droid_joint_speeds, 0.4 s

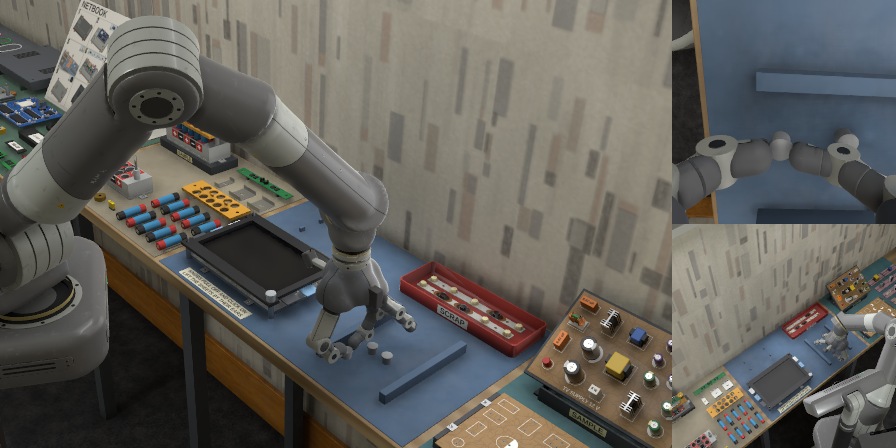R joints 46 37 49 116 -54 50 -14, 541 -46 34, 2 1 -100, 88 47 2, 11, tips 0 -21 158, 30 114 165, 0 14 160, -30 118 163. Torso joints 694. Base. Camera 222 -1080 899, 23 83 -50, 97 -25 3

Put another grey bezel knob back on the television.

[0.04, -0.30, 0.30, 0.20, 0.20, 0.09, 0.12, 1.00, 0.000, 0.009, -0.003, 0.000, -0.012, 0.008, 0.000, -0.012, -0.004, 0.000, -0.014, 0.009, 0.000, 0.000, 0.000, 0.000]
